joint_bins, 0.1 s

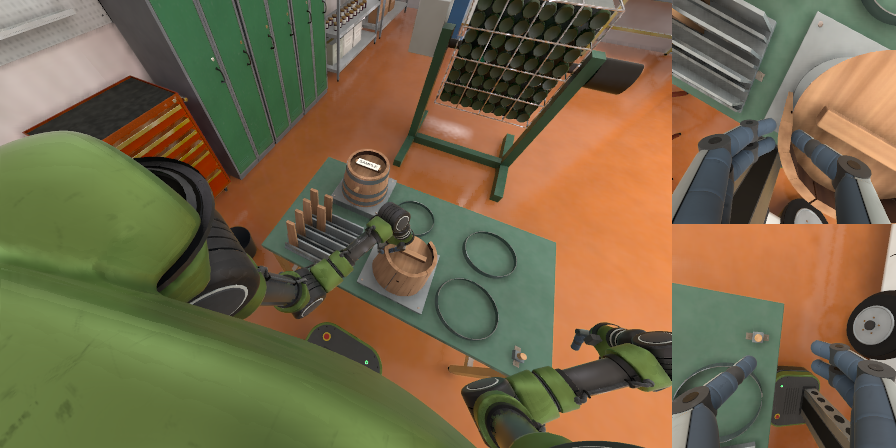R joints 43 13 99 14 -92 120, 427 -575 264, -23 -26 -94, -93 -24 30, 59, tips 0 -39 145, 12 37 146, -12 37 146. L joints -21 9 94 20 -82 136, 502 39 196, -8 18 -98, 40 -89 -20, 16, tips 0 16 145, 12 -17 146, -12 -16 147. Torso joints 784. Base. Camera 92 32 1003, 44 25 -86, 50 -87 0

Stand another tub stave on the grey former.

128 128 128 128 128 128 120 128 128 128 128 128 128 128 128 128 135 127 137 127 123 135 47 128 128 128 128 128 128 128 128 128 128 128 128 128
